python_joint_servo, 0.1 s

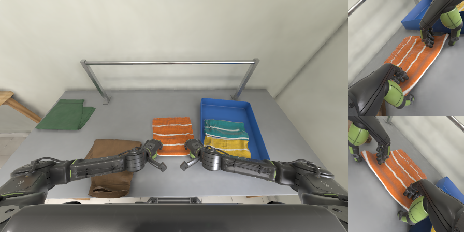R joints 30 43 -80 124 1 -67 67, 337 -85 16, 4 2 -100, 94 34 4, 44, tips 15 17 124, 21 76 125, 4 76 125, -13 77 122, -27 79 109. L joints 32 44 -82 125 1 -67 68, 335 91 16, 4 -1 -100, -94 35 -4, 44, tips 15 -17 124, 21 -76 126, 4 -76 126, -13 -77 122, -28 -78 109. Torso joints 472. Base. Head 0 52. Camera 96 0 653, 61 0 -79, 0 -100 0
right.servo_j([0.526, 0.754, -1.393, 2.162, 0.025, -1.173, 1.164])
right.gripper.move(0.044)
right.move_thumb(0.015, 0.017, 0.124)
right.move_index(0.021, 0.076, 0.125)
right.move_middle(0.004, 0.076, 0.125)
right.move_ring(-0.013, 0.077, 0.122)
right.move_little(-0.027, 0.079, 0.109)
left.servo_j([0.552, 0.775, -1.431, 2.174, 0.017, -1.174, 1.186])
left.gripper.move(0.044)
left.move_thumb(0.015, -0.017, 0.124)
left.move_index(0.021, -0.076, 0.126)
left.move_middle(0.004, -0.076, 0.126)
left.move_ring(-0.013, -0.077, 0.122)
left.move_little(-0.028, -0.078, 0.109)
torso.move(0.472)
base.move(0.000, 0.000, 0.000)
head.move(0.000, 0.908)

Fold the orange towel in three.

right.servo_j([0.522, 0.753, -1.395, 2.154, 0.015, -1.167, 1.168])
right.gripper.move(0.029)
right.move_thumb(0.016, 0.030, 0.122)
right.move_index(0.021, 0.070, 0.124)
right.move_middle(0.004, 0.072, 0.124)
right.move_ring(-0.013, 0.070, 0.121)
right.move_little(-0.027, 0.072, 0.109)
left.servo_j([0.547, 0.773, -1.432, 2.166, 0.005, -1.168, 1.191])
left.gripper.move(0.030)
left.move_thumb(0.016, -0.029, 0.123)
left.move_index(0.021, -0.069, 0.125)
left.move_middle(0.004, -0.073, 0.125)
left.move_ring(-0.013, -0.070, 0.122)
left.move_little(-0.028, -0.071, 0.109)
